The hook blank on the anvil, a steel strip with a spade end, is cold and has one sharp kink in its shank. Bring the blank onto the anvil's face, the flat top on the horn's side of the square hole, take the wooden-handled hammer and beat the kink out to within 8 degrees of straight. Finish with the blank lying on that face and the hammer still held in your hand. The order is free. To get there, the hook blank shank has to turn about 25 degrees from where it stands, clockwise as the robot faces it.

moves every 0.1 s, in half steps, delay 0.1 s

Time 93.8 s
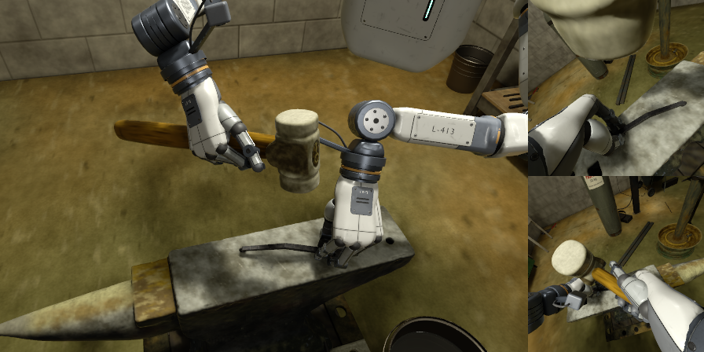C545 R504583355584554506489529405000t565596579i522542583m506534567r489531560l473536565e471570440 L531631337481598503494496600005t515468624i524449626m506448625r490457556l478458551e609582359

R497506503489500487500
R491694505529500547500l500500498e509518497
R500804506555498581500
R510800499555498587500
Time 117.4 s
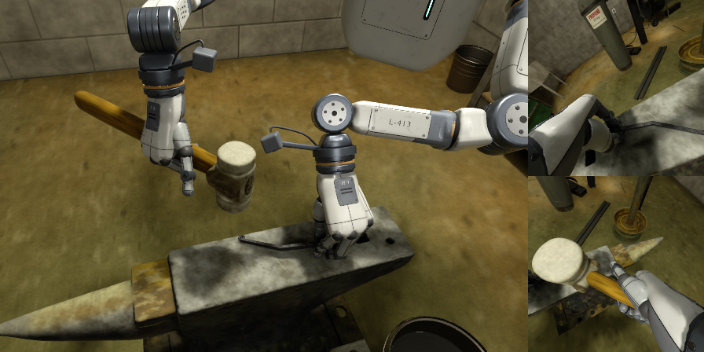C545 R480612361551585515451543424000t564597578i521532576m505529563r489529557l473533562e470569441 L530632338491599494466503594000t514463624i523454624m506452623r490457556l478458551e595584363

Lt500509500i501485501m501489501r500502503l500501503
Lt501510501i502482500m500489501r500501503
Lt501511501i501485500m500492501r500502507l501502506
Lt502509501i500492499m499496501r500500504
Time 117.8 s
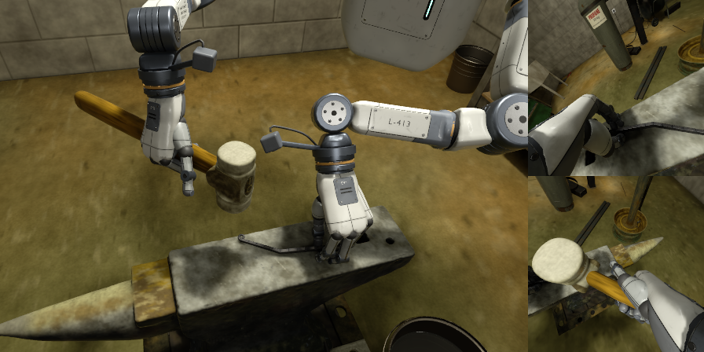C545 R480612361551585515451543424000t564597578i521532576m505529563r489529557l473533562e470569441 L530632338491599494466503594016t514470623i524438625m507441624r490458559l478460554e595584363

Lt501502501i500498500r500502507l501501505
L498500501503504497500t501492499i499504499m500502499r500501503
L496498499506512494500t501483497i499507499m500505498r500501500l500500499
L495496497509520489500t502478494i499510498m500508497r500500497l501500497
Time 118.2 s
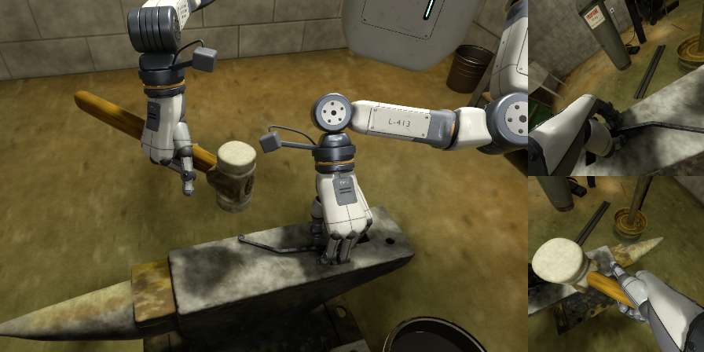C545 R480612361551585515451543424000t564597578i521532576m505529563r489529557l473533562e470569441 L530632338494600496470501595011t516466623i523439624m506442624r490460565l479461559e595583362

L492492496512524485500
L491492497514526485500t500495499i500502500m500505499r500500497l501499498
L491494497512526485500t499499500m500503499r500500497l501499498
L492496496511522488500t498502501i500501500m500501500l500500498
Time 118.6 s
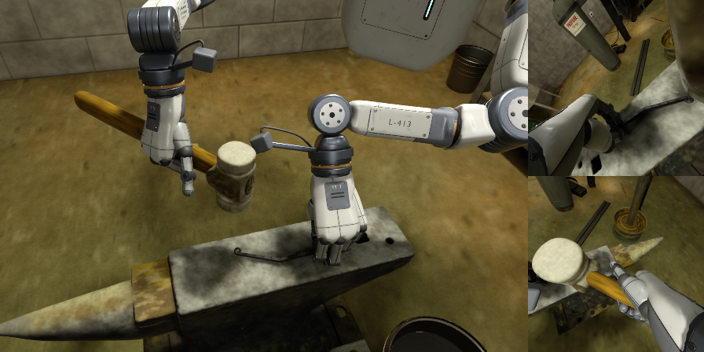C545 R480612361551585515451543424000t564597578i521532576m505529563r489529557l473533562e470569441 L529631338505600506488495599003t517461622i523442624m507444624r490460561l479460555e593580361

L495498497508516491500t498503501i500499500m499500500r500499497l500500498e493484492
L497498499503508497500i500501500r500499498l500499498
L500498500i500501500r500498499l500499500
Li500499500m500497501r500499501
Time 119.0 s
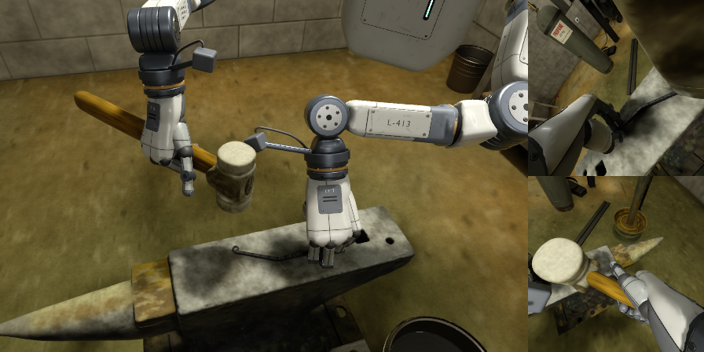C545 R480612361551585515451543424000t564597578i521532576m505529563r489529557l473533562e470569441 L528631337510599509495492600006t515464623i523442625m506444624r490459558l479459553e591578360

L502498499500500500500t500498499i500501500m501501500r500500502l500500502
Lt501495499i500502500m500503500r500500501l501500500
Lt501494498m500504499r500499498l500500499
Li500503499r500499497l500499498
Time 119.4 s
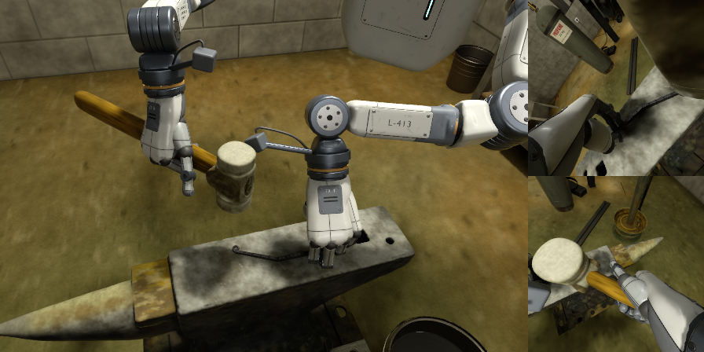C545 R480612361551585515451543424000t564597578i521532576m505529563r489529557l473533562e470569441 L528631337510599509495492600004t515462623i523442625m506445624r490458559l479459554e592578360

Lt501494498i499504499m500503499
Lt501492497i499505498m500504498r499499498l500499498
Lt501491497
Lt501490497i499505498m500505498
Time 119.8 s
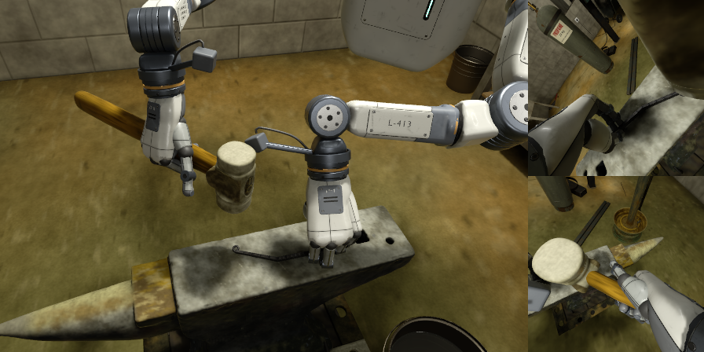C545 R480612361551585515451543424000t564597578i521532576m505529563r489529557l473533562e470569441 L528631337510599509495492600002t515461623i523443625m506445624r490457557l478458551e592578360

hold
hold
hold
Li499506498
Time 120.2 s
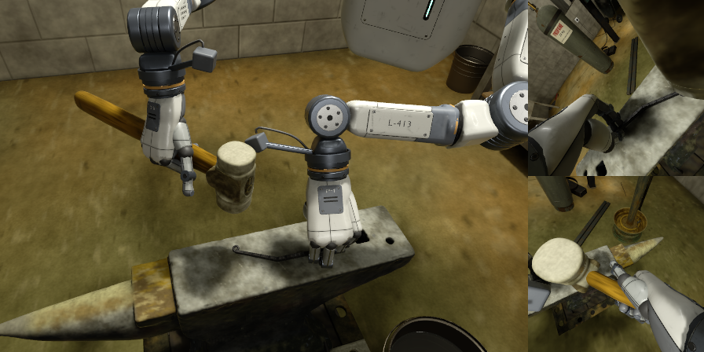C545 R480612361551585515451543424000t564597578i521532576m505529563r489529557l473533562e470569441 L528631337510599509495492600002t516461623i523443625m506445624r490457556l478458551e592578360

hold
hold
hold
hold
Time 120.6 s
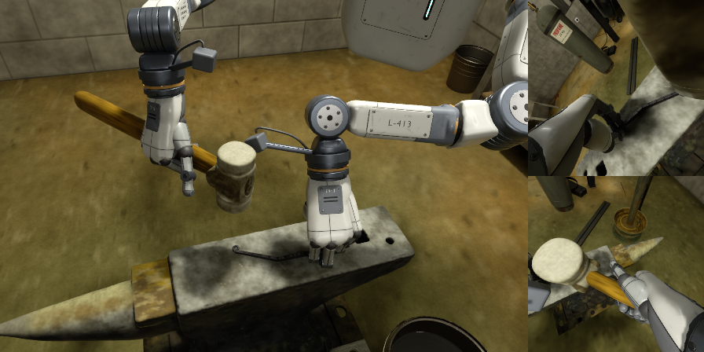C545 R480612361551585515451543424000t564597578i521532576m505529563r489529557l473533562e470569441 L528631337510599509495492600002t516461623i523443625m506445624r490457556l478458551e592578360

L501492504492500501500
L502486506484502501500
L502482506475502502500
L503484508468502500500
